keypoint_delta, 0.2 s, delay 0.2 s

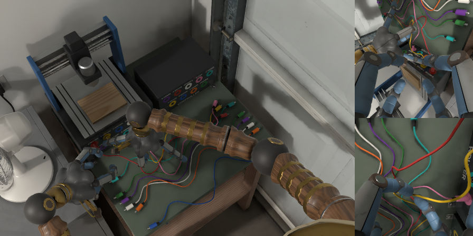R -151 1417 672, 1 100 0, 22 0 98, 9, tips 0 -14 162, 156 -4 147, 0 14 162, -136 0 166. L -285 1253 547, 38 62 68, 5 72 -69, 62, tips 0 41 179, 40 0 178, 0 -41 179, -40 0 179. Base. Camera 2301, -3 87 50, 100 3 0

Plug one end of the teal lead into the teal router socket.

R519553498499500494500500503t500500500i490504510m500500500r492500493 L501500501500504497499498503t500500500i500500500m500500500r500500500 B500500499
